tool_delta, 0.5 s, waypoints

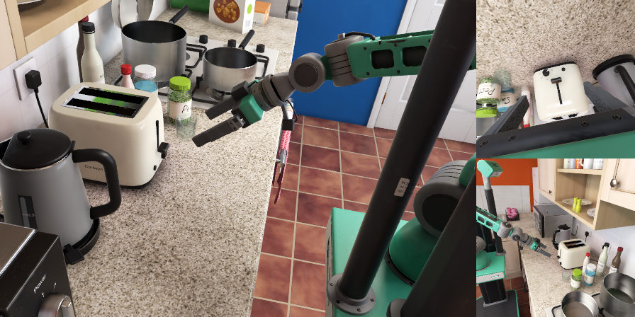R -21 506 819, -76 64 13, -17 0 -99, 110. Camera 661, 6 58 81, 99 -10 0

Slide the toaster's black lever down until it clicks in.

done
